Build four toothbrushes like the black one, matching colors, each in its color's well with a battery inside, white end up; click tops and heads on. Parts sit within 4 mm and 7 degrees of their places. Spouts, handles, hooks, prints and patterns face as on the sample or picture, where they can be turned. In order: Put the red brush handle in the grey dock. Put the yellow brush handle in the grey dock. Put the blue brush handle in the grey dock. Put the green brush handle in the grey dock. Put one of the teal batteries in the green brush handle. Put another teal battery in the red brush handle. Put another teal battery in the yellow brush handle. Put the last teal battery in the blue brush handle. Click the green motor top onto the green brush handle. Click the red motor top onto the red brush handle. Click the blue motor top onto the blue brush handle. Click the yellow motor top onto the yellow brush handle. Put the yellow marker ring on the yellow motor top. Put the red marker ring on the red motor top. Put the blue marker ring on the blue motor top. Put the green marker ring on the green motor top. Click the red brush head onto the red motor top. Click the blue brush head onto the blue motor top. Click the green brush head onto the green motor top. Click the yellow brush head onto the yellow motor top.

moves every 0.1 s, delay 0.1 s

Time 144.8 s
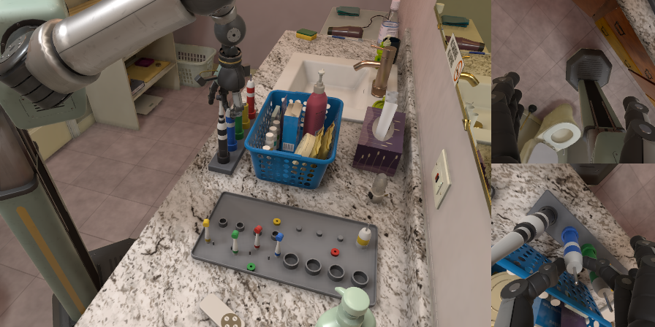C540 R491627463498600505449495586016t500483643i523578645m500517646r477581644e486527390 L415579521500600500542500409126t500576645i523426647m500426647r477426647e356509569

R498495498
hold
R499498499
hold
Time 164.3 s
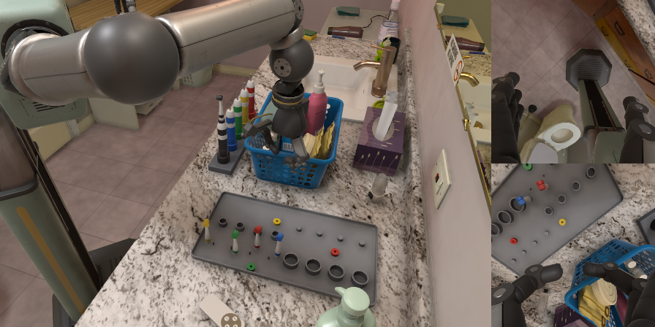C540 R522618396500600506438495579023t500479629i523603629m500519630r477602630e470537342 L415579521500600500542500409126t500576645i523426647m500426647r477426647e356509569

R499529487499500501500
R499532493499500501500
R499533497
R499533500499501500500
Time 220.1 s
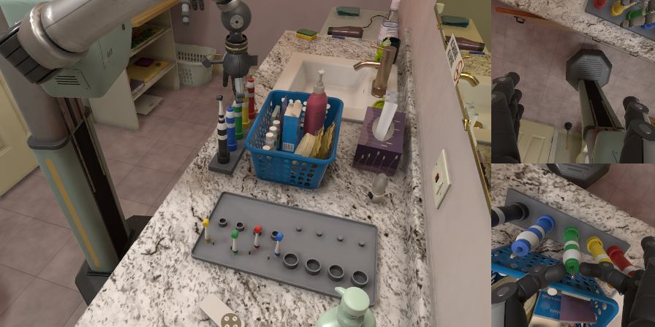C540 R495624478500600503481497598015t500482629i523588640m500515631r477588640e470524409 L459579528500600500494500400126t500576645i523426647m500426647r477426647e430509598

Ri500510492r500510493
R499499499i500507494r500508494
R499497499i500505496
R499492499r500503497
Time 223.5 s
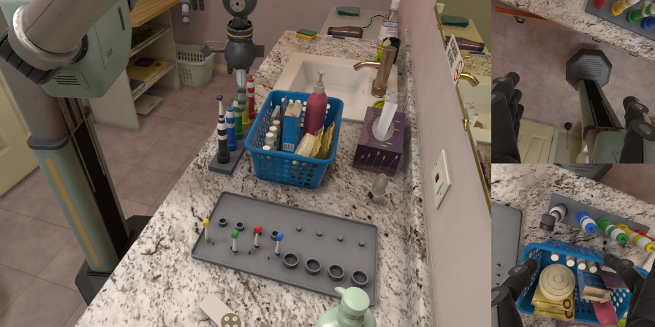C540 R499608453500600504494496600083t500445645i523603629m500546647r477602629e458517388 L459579528500600500494500400126t500576645i523426647m500426647r477426647e430509598

R503504467500507500500t500509500m500488500
R502504467500507500500t500509500m500489500
R502504467500508500500t500509500m500488500
R503503467500508500500t500509500m500489500
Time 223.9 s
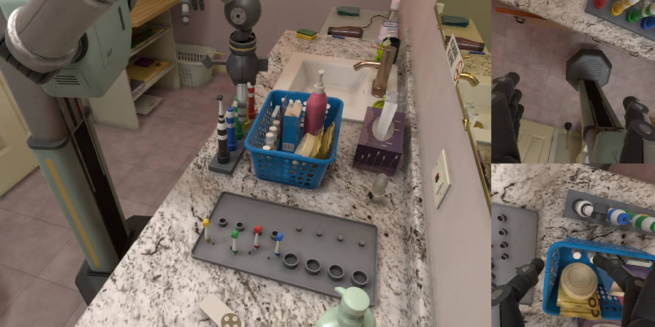C540 R501609438500600504504496600060t500454645i523603629m500531647r477602629e454519378 L459579528500600500494500400126t500576645i523426647m500426647r477426647e430509598

R503504467500508500500t500509500m500495500e489505483
R503504467500508500500t500510500m500496500e489504484
R503503468500508499500t500511500
R503503468500508499500t500512500
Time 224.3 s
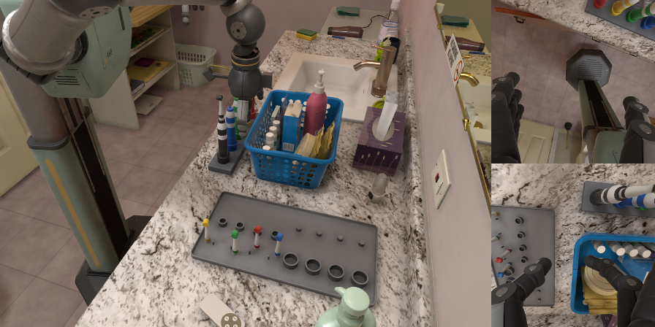C540 R502611424501600505517495598041t500464645i523603629m500522647r477602629e449522369 L459579528500600500494500400126t500576645i523426647m500426647r477426647e430509598

R503504467500508500500t500502499m500497499
R504504467500508500500t500504499i500498502m500493498r500498502
R504504467500508500500t500503500i500500499m500500501r500501500
R503504467500508500500t500505500m500502501e491505490
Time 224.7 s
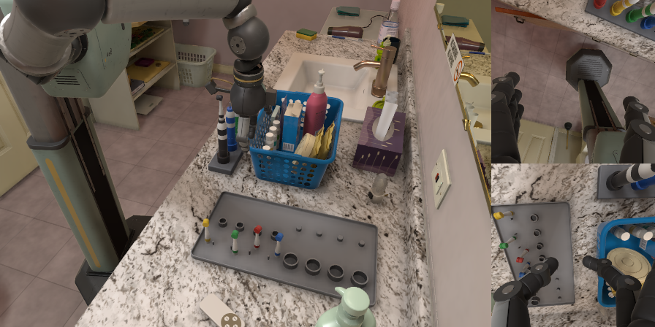C540 R504613410502600505528495596029t500472645i523602630m500519646r477602629e444526362 L459579528500600500494500400126t500576645i523426647m500426647r477426647e430509598

R503504468500508500500t500505500i500501499
R503503468500508500500t500502500m500497499r500499501
R503503468500508500500t500502500i500504496m500501500r500499500
R503505468499507500500m500501500
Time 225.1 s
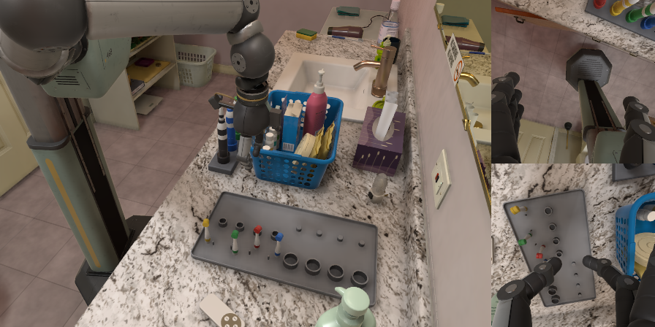C540 R506615395502600505540494592025t500476645i523600632m500519647r477603629e440529357 L459579528500600500494500400126t500576645i523426647m500426647r477426647e430509598

R503507469499507499500
R503512471500506499500t500501500i500502498r500501499
R502517473500506500500r500500501e498508495
R502522478500505500500r500500501
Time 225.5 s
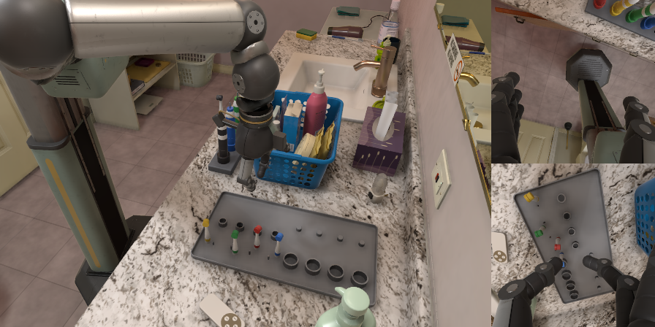C540 R508619381503600505549494587025t500477645i523599632m500520647r477602629e437533353 L459579528500600500494500400126t500576645i523426647m500426647r477426647e430509598

R502525483500505500500r500500501
R500529489500505500500i500502498e504520494
R499530494500504499500e504521494
R498526498r500501499e504517496
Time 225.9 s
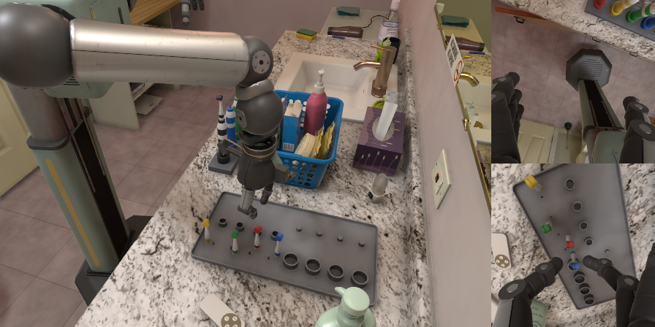C540 R509630373503600505556494583025t500478645i523598633m500520647r477602630e438539351 L459579528500600500494500400126t500576645i523426647m500426647r477426647e430509598

R499520500i500505496r500502498e505514498
R499511501e504511499
Ri500504496e502504500
R499498501500501500500i500503497
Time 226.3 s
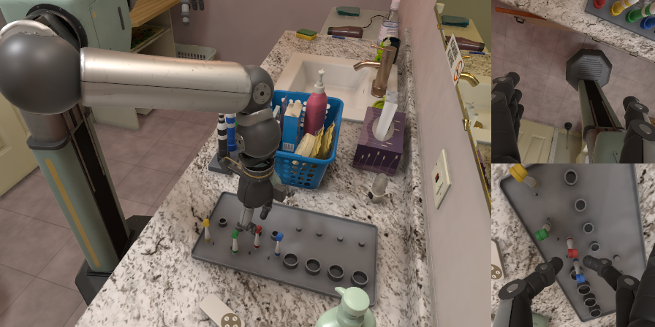C540 R509639373503600505557494582025t500478645i523600632m500520647r477601631e439545349 L459579528500600500494500400126t500576645i523426647m500426647r477426647e430509598

R499498501i500503497
hold
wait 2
R499499501i500504496
R499498502
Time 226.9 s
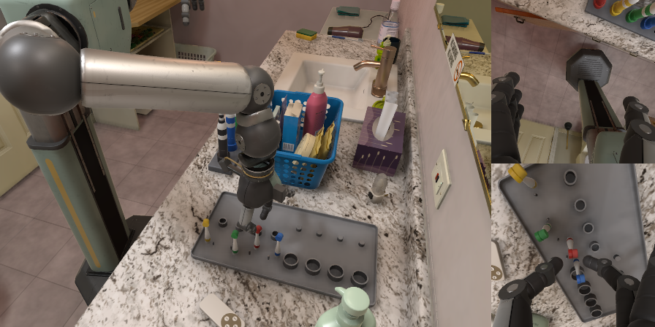C540 R509639373503600505558494581025t500478645i523600632m500520647r477601631e439545349 L459579528500600500494500400126t500576645i523426647m500426647r477426647e431509598

hold
hold
hold
R499505501
R499511501499501500500
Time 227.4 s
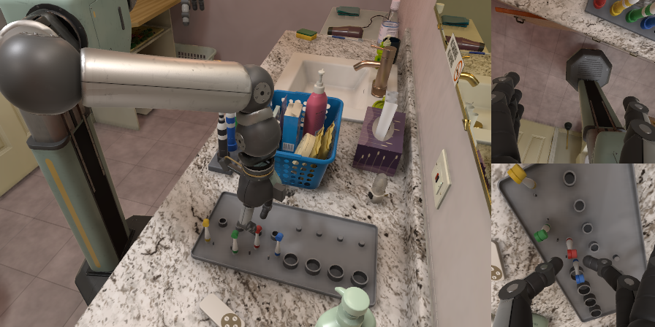C540 R509639373503600505558494581025t500478645i523600631m500520647r477601631e439545349 L459579528500600500494500400126t500576645i523426647m500426647r477426647e431509598

R499513501
R499512501500501499500t500502500i500503498m500498500r500502498
R499507500500501499500t500505500m500495500
R498502500m500495500
